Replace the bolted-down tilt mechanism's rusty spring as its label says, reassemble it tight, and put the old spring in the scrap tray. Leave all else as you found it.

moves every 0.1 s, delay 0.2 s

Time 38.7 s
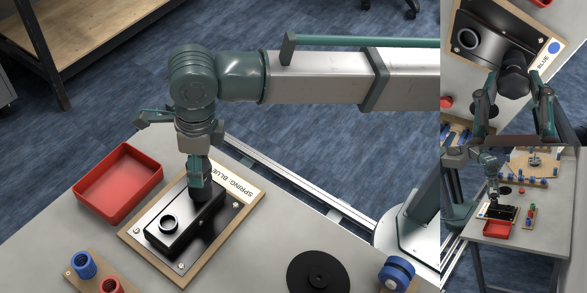C552 R493665361500600500512500599047e518611363

R500498500500502500510
R500498500500505500508
R500498500500515500500
R500501500500527500500
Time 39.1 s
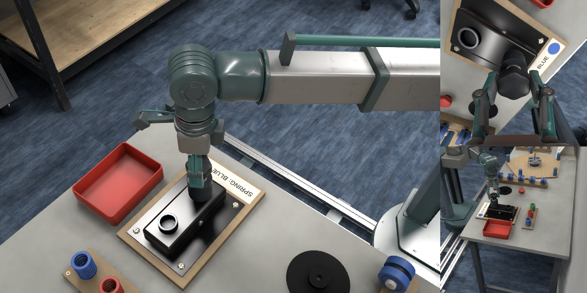C552 R493665361500600500512500599050e518611363

R500502500500543500500
R500502500500556500500
R500501500500563500500
R500501500500566500500
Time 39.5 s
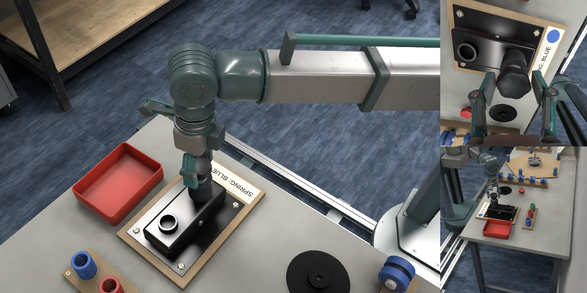C552 R493665361500600500557500582055e518611363

R500500500500567500500
R500500500500567500500
R500500500500567500500
R500500500500567500500
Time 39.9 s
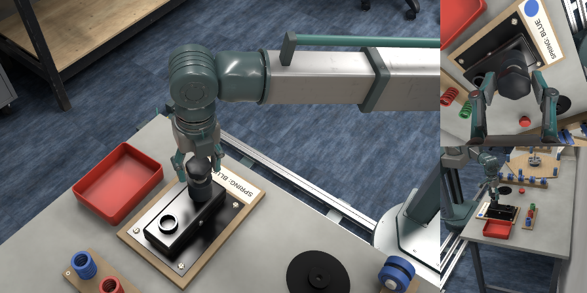C552 R493665361500600500597500525055e518611363

R500500500500567500500
R500500500500567500500
R500500500500567500500
R500500500500567500500
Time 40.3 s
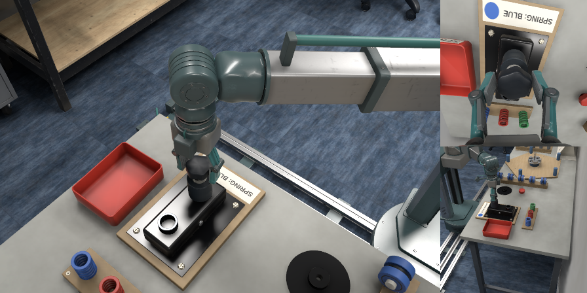C552 R493665361500600500577501436055e518611363

R500500500500567500500
R500500500500567500500
R500500500499567500500
R500500500499567500500
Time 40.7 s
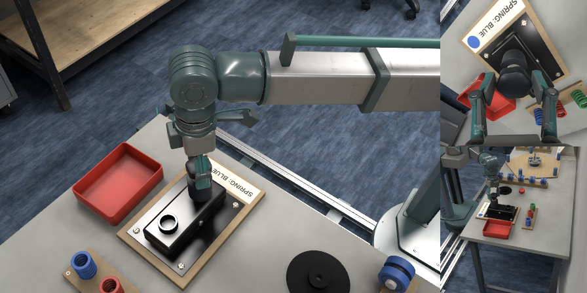C552 R493665361500600501505501400055e518611363

R500500500500567500500
R500500500500566500500
R500500500500556500500
R500500500500544500500
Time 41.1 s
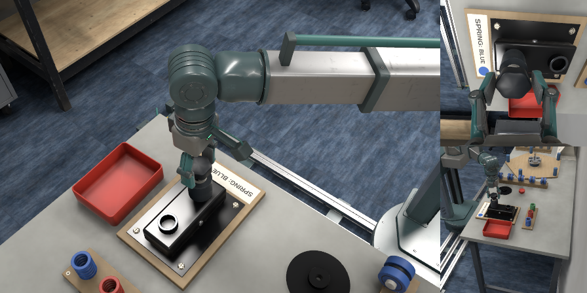C552 R493665361500600500430500429055e517611363

R500500500500526500500
R500500500500512500480
R500500500500501500500
R500500500500496500500
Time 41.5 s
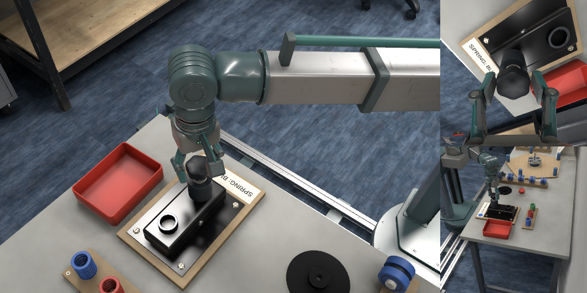C552 R493665361500600500408500462055e517611363

R500499500500495500500
R500499500500493500500
R500499500500475500500
R500498500500454500500
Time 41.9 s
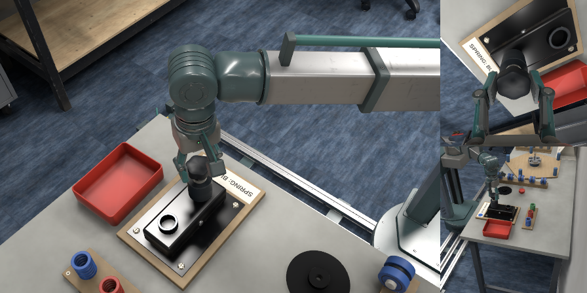C552 R493665361500600500409500459047e517611363

R500498500500439500500
R500498500500434500500
R500497500500433500500
R500497500500433500500
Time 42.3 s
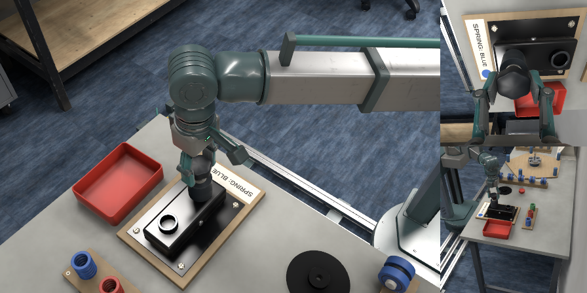C552 R493665361500600500454500411047e518611363

R500497500500433500500
R500497500500433500500
R500497500500433500500
R500497500500433500500
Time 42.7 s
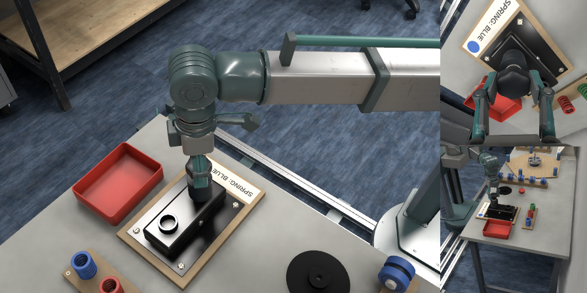C552 R493665360500600500534500406047e518611363

R500497500500433500500
R500497500500433500500
R500497500500433500500
R500497500500432500500
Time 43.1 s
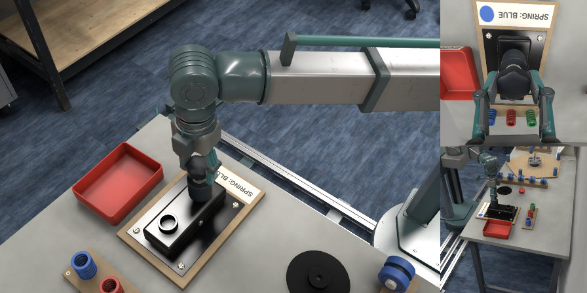C552 R493665360500600500588500453047e518611363

R500497500500432500500
R499497500500433500500
R499497500500433500500
R499497500500433500500
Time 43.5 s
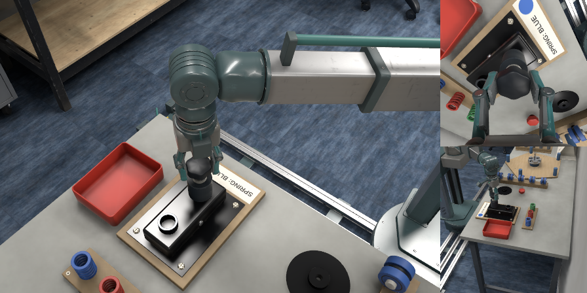C552 R493665360500600500590500543047e518611363

R499497500500433500500
R499497500501437500500
R499499500501456500500
R500501500500478500500
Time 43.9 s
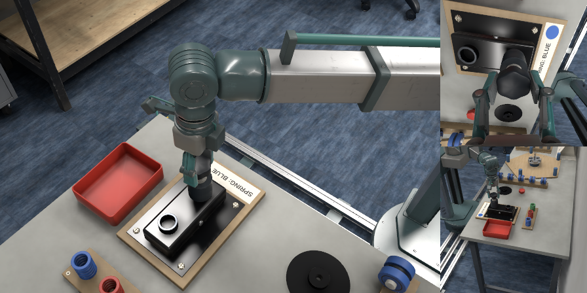C552 R493664360500600500539500592047e518611363

hold
hold
hold
R500491500
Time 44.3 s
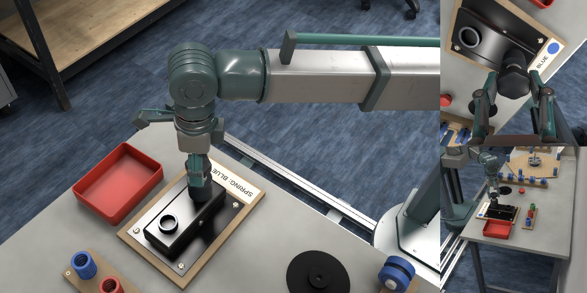C552 R493664360500600500511500599047e517610363

R501482499
R510475496500499500500
R520478492500498500500
R532499488500497500500
R540524485500497500500
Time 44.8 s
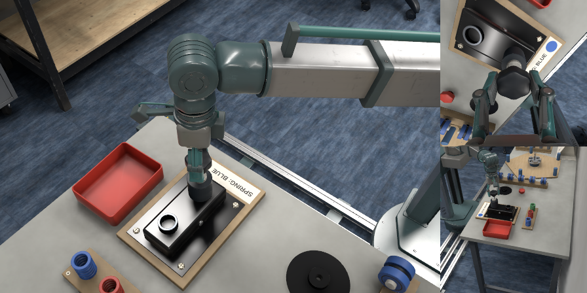C552 R494658360500600500510500599047e520604362

R544543483500496500500
R545548483500496500500
R545548483500496500500
R544547484500496500500
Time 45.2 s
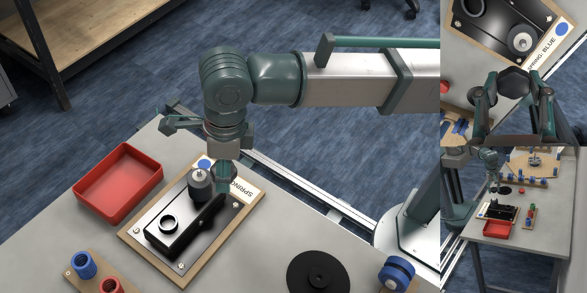C552 R506664355500600500507500600047e531611359

R540545485500496500500
R534541487500496500500
R523532491
R514522494
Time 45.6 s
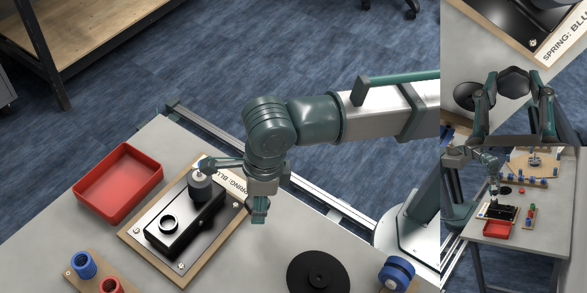C552 R524684348500600500501500600047e550629353

R506511498
hold
hold
R500500500
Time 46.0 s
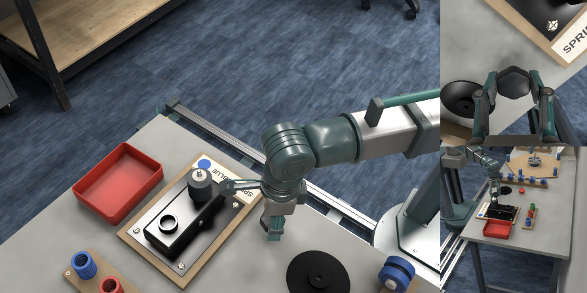C552 R529691346500600500499500600047e553633352

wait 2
R500504500500499500500
R500508500
R500511500
R500511500
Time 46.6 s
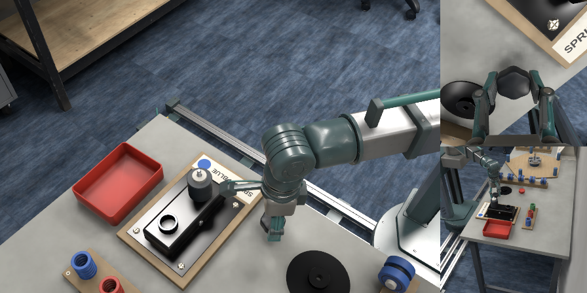C552 R529692346500600500499500600047e553634352

R500510500
R500508500
R500505500
hold
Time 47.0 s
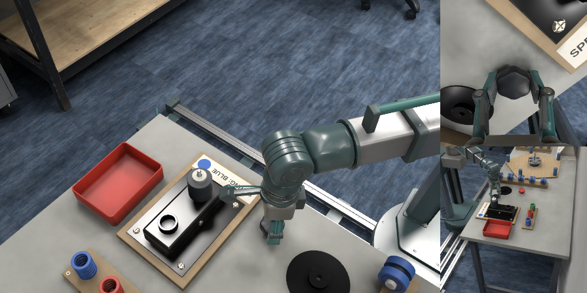C552 R529696346500600500498500600047e553637352

hold
R500502500500500500517
hold
hold
hold
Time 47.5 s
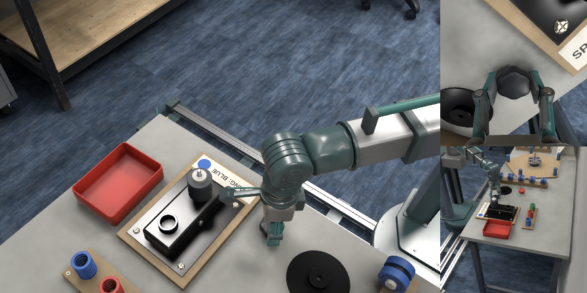C552 R529697346500600500498500600047e553638352

R500499500
hold
R500495500
R500487500
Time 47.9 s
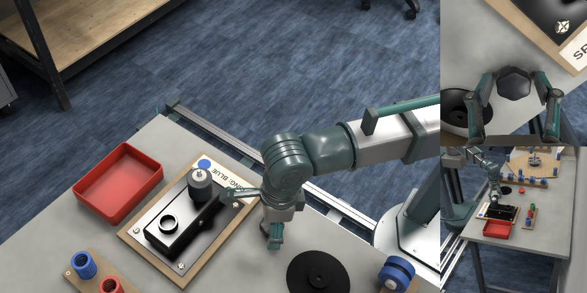C552 R529697346500600500498500600064e553638352

R498476501500500501508
R494466503500501503500
R488463506499501508500
R483469508499502514500
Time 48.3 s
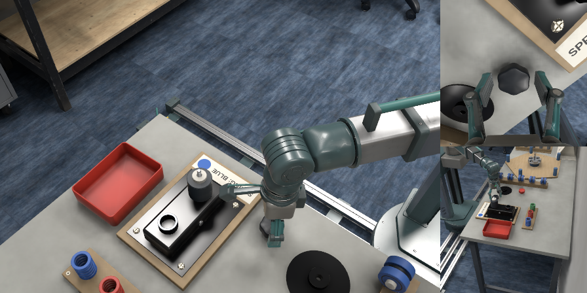C552 R528691346499600500498500600064e553632352

R479477510500502519500
R477482510500502522500
R475483511500502522500
R475483512500502522500
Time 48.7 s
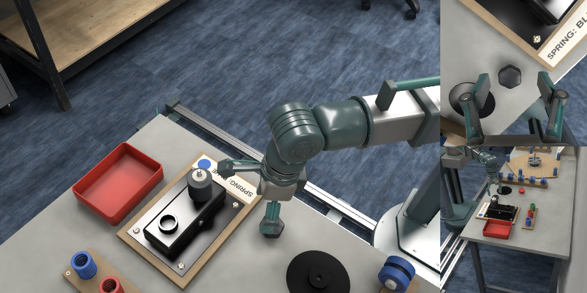C552 R523681349485599500500500600072e556626354

R474482512500502522500
R475482512501502522500
R475482512501502522500
R475482512501502522500
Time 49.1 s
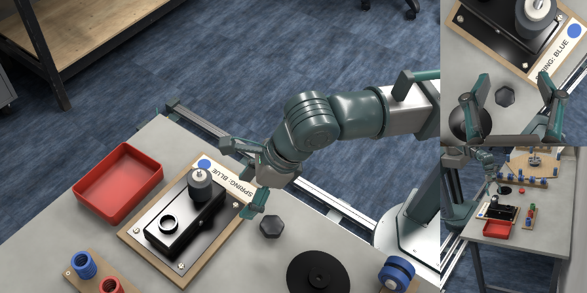C552 R513674354456590501503501600072e563624358

R477483511501502521500
R479484510501502519500
R484488507501501515500
R488491505501501511500
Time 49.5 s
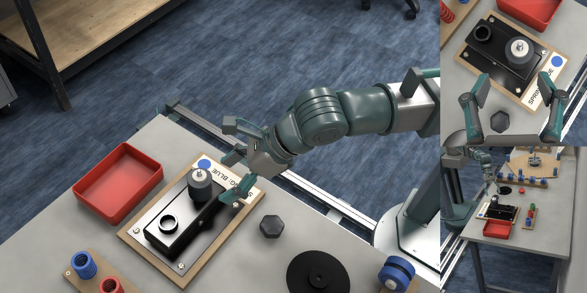C552 R505669358436577503505500600072e566626360

R493495503501501507500
hold
R499499501500500501500
hold
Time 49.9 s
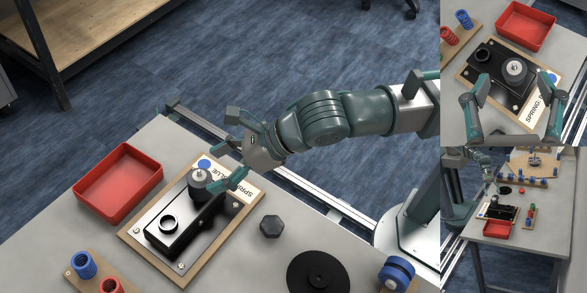C552 R500665360425566505507500600072e568628361

R500500500
hold
R498503500500500500496
R495507500
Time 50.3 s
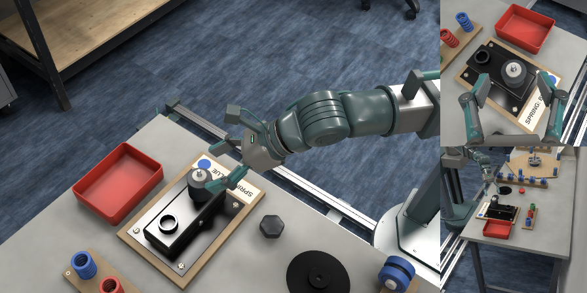C552 R500665360425566505507500600072e568628361

R490515501
R485523501
R483528502
R482528501
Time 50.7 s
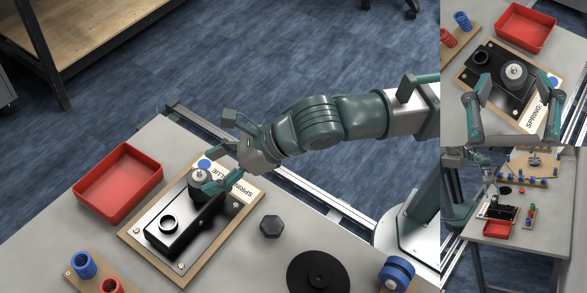C552 R497669360425566505507500600068e565632361

R485524501
R489517501
R494510501
hold
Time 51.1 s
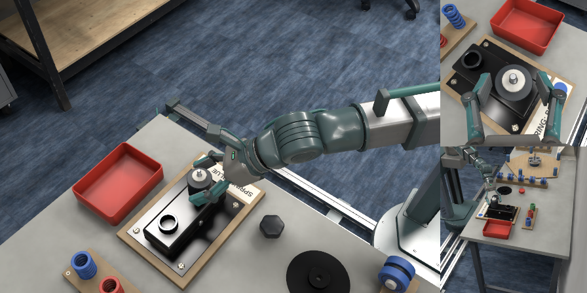C552 R491678361425566505507500600068e559639362

hold
hold
R500500500500500500467
hold
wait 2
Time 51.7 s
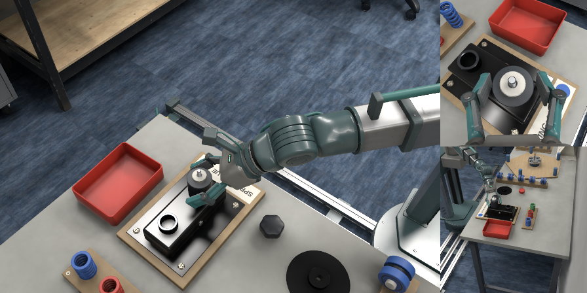C552 R491679361425565505507500600068e558640362

hold
hold
hold
hold
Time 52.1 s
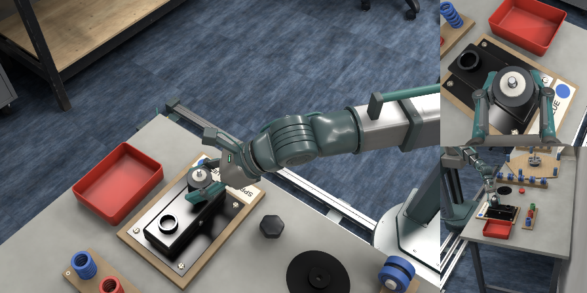C552 R491679361425565505507500600047e558640362

R500499500
R500492500
R500482500
R500466500
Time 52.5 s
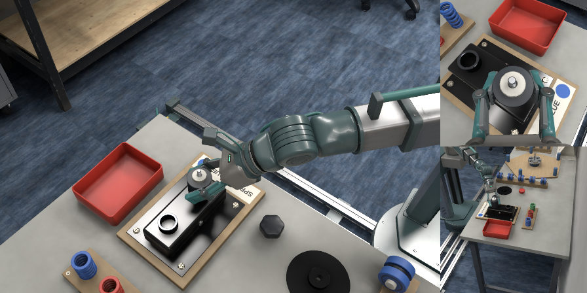C552 R491679361425565505507500600046e558639362

R500452500
R501443498
R503444495
R511467483500497500500
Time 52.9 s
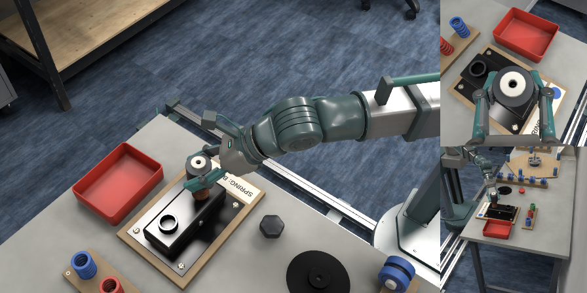C552 R491663361425566505507500600046e558627362

R519494471500495500500
R523521463500494501500
R524535461500493501500
R524543462500493500500
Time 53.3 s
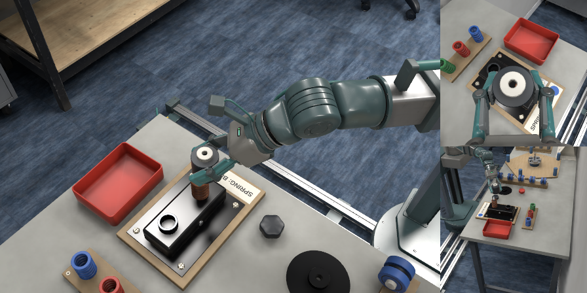C552 R495656354425566502503500600046e561620358

R524544463500493499500
R524544463500493499500
R523544464499493500500
R521541468499494500500
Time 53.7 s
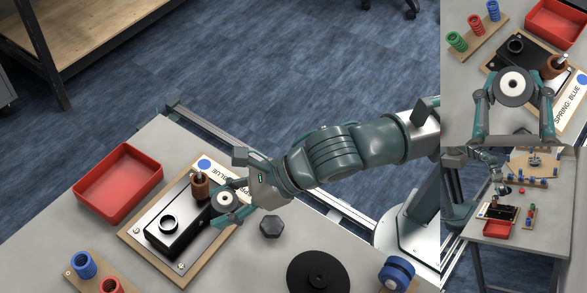C552 R505673338424565496494499600046e571635348

R517536474500495500500
R512527482500496499500
R507519490
R503510495
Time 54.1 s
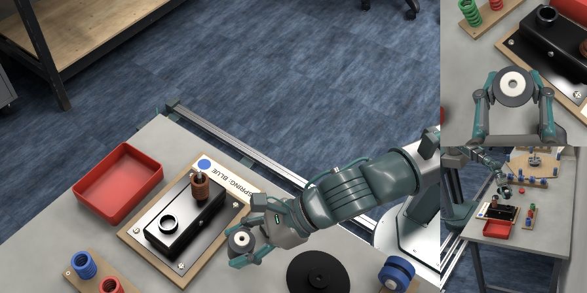C552 R511686329425565491488500599046e576644343

hold
hold
hold
R500504501
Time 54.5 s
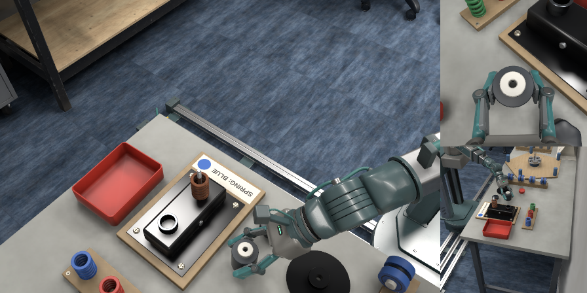C552 R512689327425566490486500599046e577648342

R500509501
R500512501
R500512500
R500510500
R500508500
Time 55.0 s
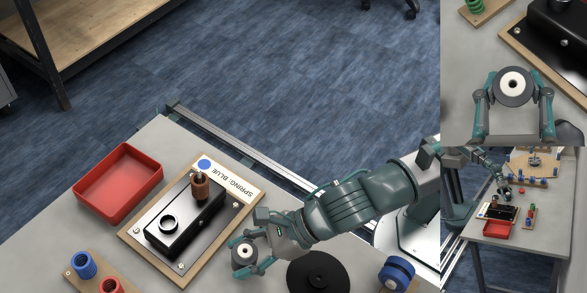C552 R512692327425566490486500599046e577651342

R500505500
hold
hold
R500501500500500500521
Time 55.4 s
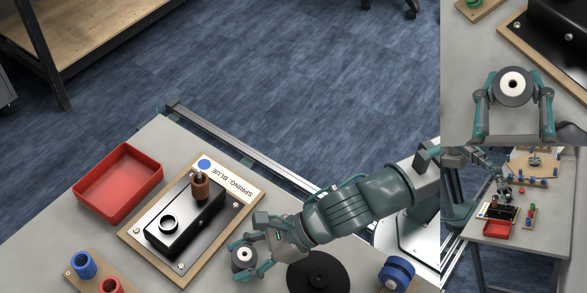C552 R512695327425566490486500599046e577652342

hold
hold
hold
hold
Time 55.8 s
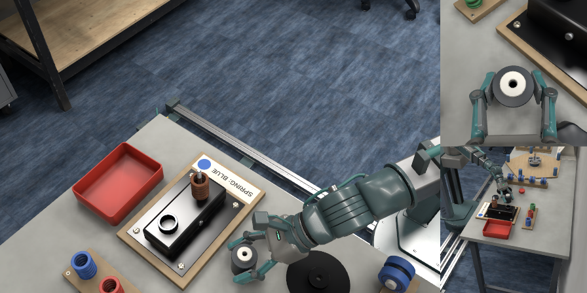C552 R512695327425565490486500599058e577652342

hold
R502497500
R505490501
R511478502
R517465504
